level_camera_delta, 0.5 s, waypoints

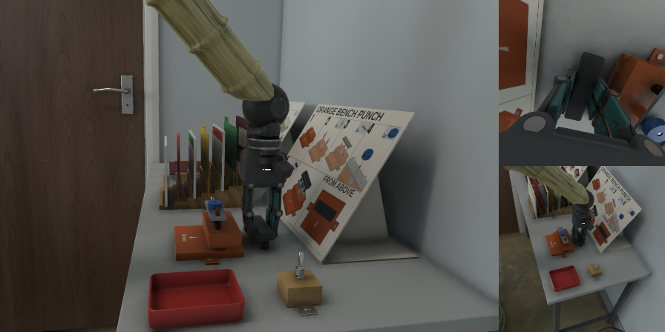R 30 253 721, 0 100 0, -98 0 -21, 31. Camera 287, 1 18 98, 100 -3 0

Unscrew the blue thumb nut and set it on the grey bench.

R500502500500500500522
